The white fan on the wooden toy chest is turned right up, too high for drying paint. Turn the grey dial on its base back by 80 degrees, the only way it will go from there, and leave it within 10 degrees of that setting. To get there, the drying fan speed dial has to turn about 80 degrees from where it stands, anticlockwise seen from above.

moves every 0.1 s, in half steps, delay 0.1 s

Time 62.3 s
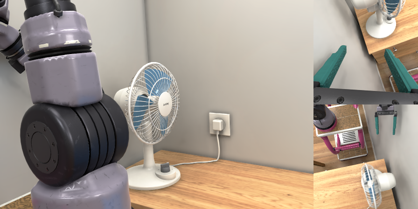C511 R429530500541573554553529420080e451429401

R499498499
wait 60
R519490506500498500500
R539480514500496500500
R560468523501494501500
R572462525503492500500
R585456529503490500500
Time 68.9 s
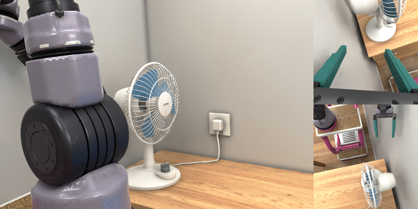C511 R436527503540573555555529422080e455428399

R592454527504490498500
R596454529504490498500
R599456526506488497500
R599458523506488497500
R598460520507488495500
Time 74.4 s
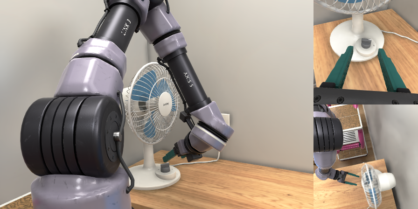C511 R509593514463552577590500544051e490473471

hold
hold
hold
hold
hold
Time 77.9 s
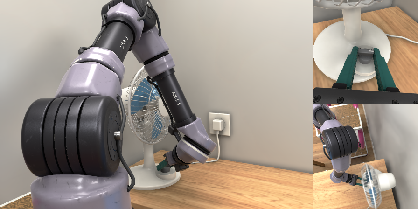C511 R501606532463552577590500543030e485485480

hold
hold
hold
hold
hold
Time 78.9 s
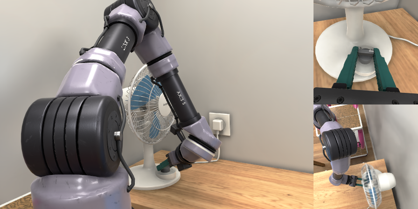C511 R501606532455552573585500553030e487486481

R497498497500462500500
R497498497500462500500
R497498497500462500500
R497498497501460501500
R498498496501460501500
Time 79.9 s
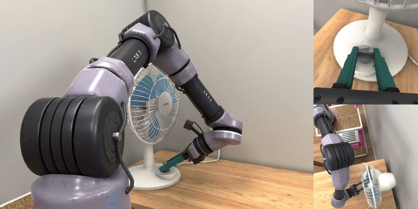C511 R500606530418552526530500595030e496500484

R500498497500462500500
R500498497500462500500
R500498497500462500500
R501498499500464500500
R501498499500466500500
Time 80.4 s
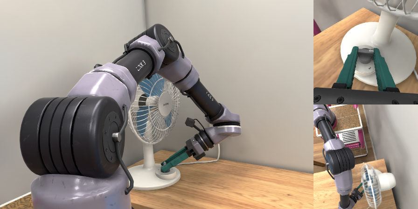C511 R500606529415552493492500600030e500510486

R500498500500472500500
R500498500500480500500
R500498500500490500500
hold
hold
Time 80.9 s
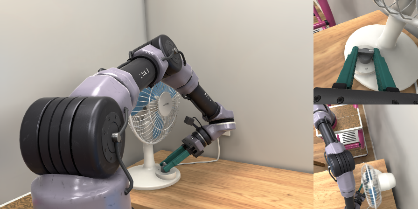C511 R500606529417551477473500596030e501514487

hold
hold
hold
hold
hold
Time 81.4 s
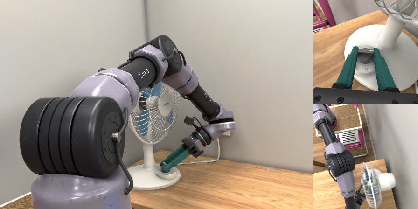C511 R500606529417551477473500596030e501514487

hold
hold
hold
hold
hold
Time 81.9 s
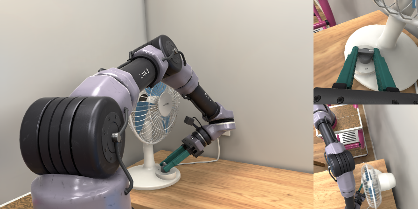C511 R500606529417551477473500596030e501514487

hold
hold
hold
R500498503501500499515
hold
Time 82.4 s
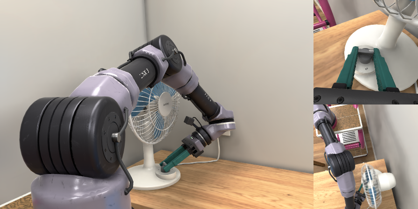C511 R500606529417551477473500596030e501514487

hold
hold
hold
hold
R506492500500504500500
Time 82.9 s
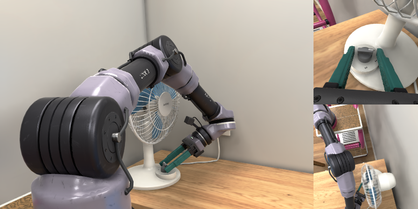C511 R501607529418552477473500596045e501515487

R520482505500508500500
R540468507503514497518
R558458508503520494500
R567450504501524490535
R569446499501524490500
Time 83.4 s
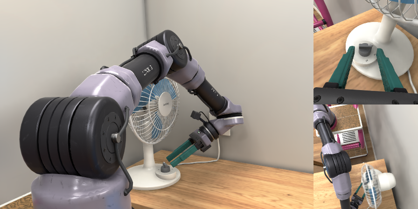C511 R510600531417554487484500599051e507508483

R559448495502520491500
R549458491500516494500
R530472495500512497500
R511488497
R501496499
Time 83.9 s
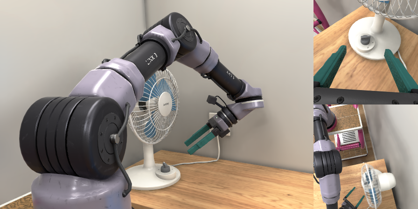C511 R522591530419559499498500600080e510501479

R499498499
hold
hold
hold
hold
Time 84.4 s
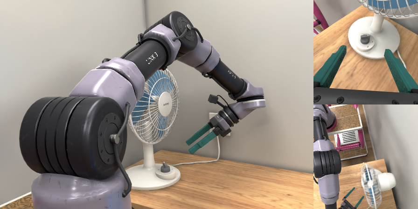C511 R523591530419559500499500600080e510501479

hold
hold
hold
hold
hold
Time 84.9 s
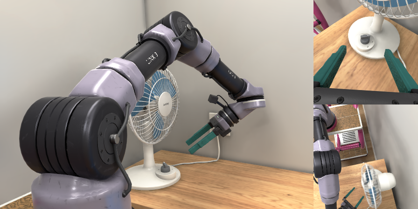C511 R523591530419559500499500600080e510501479

hold
hold
hold
hold
hold
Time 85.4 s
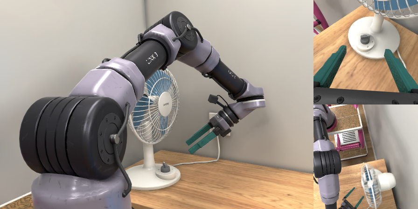C511 R523591530419559500499500600080e510501479

done
